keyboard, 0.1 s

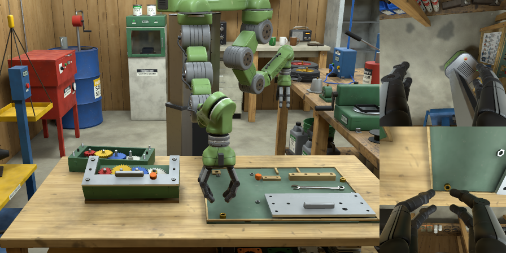R 81 556 1069, 0 99 -14, 100 0 5, 27, tips 18 -22 147, 18 22 146, -18 22 147, -18 -21 147. L 489 554 2123, 0 100 0, -9 0 -100, 126, tips 18 74 147, 18 -74 147, -18 -74 147, -18 74 147. Base. Camera 1498, 0 31 95, 100 0 0

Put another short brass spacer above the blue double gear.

R> d4 f4 s3 e1
